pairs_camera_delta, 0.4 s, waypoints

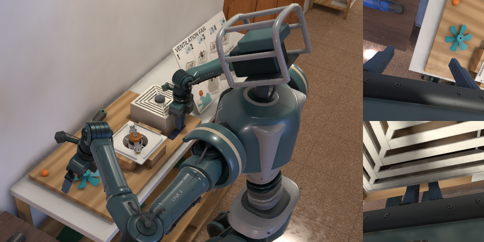R -6 12 1835, -5 77 63, 49 -53 69, 18. L -299 156 1362, -39 60 70, 41 -57 71, 110. Base. Camera 1220, 6 -77 -63

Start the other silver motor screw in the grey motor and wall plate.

R: position x=+0 y=+0 z=+0 rotation rx=+0.0 ry=-0.1 rz=+0.1 grip=-4 | L: position x=+0 y=+0 z=+0 | base forward=+0 left=+0 turn_left=+0.0
